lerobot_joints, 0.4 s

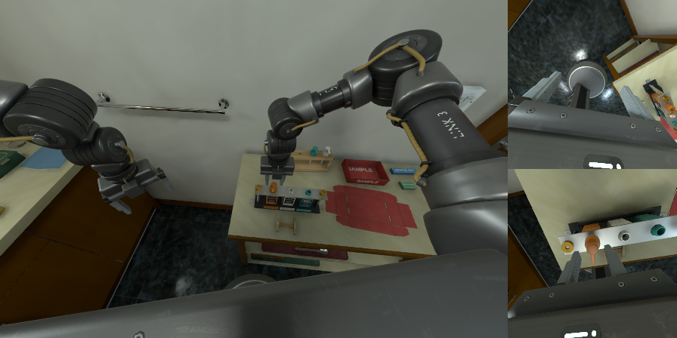R joints 102 15 -122 108 -60 3 10, 477 -136 1000, 0 -1 -100, -18 -98 1, 44. L joints 117 39 -118 134 -68 8 -150, 401 261 1103, 0 0 -100, 47 -88 0, 110. Torso joints 853. Camera 125 -10 1542, 61 -8 -79, -13 -99 0
{"right_j1.pos": 102.3, "right_j2.pos": 15.2, "right_j3.pos": -121.8, "right_j4.pos": 108.1, "right_j5.pos": -59.8, "right_j6.pos": 2.9, "right_j7.pos": 10.3, "right_grip.pos": 40, "left_j1.pos": 117.3, "left_j2.pos": 39.2, "left_j3.pos": -117.9, "left_j4.pos": 134.3, "left_j5.pos": -68.5, "left_j6.pos": 8.2, "left_j7.pos": -150.3, "left_grip.pos": 100, "t1.pos": 852.8}

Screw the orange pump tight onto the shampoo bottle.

{"right_j1.pos": 105.7, "right_j2.pos": 13.1, "right_j3.pos": -127.6, "right_j4.pos": 108.4, "right_j5.pos": -53.7, "right_j6.pos": 4.9, "right_j7.pos": -44.8, "right_grip.pos": 40, "left_j1.pos": 117.3, "left_j2.pos": 39.3, "left_j3.pos": -117.8, "left_j4.pos": 134.3, "left_j5.pos": -68.5, "left_j6.pos": 8.3, "left_j7.pos": -150.3, "left_grip.pos": 100, "t1.pos": 852.2}
